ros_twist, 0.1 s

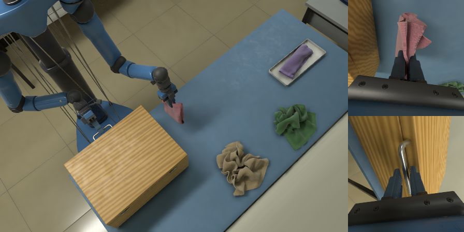R 397 -46 1004, 83 0 -56, 56 0 83, 21. L 527 337 1011, 28 0 -96, -1 100 0, 12. Base. Camera 1174 -62 2425, -37 23 -90, 64 77 -7

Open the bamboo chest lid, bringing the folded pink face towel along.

right_twist: {linear: {x: 0.002, y: -0.002, z: -0.005}, angular: {x: 0.00, y: 0.00, z: 0.00}}
right_gripper: {position: 0.015}
left_twist: {linear: {x: 0.000, y: 0.000, z: 0.000}, angular: {x: 0.00, y: 0.00, z: 0.00}}
left_gripper: {position: 0.006}
cmd_vel: {linear: {x: 0.000, y: 0.000}, angular: {z: 0.00}}
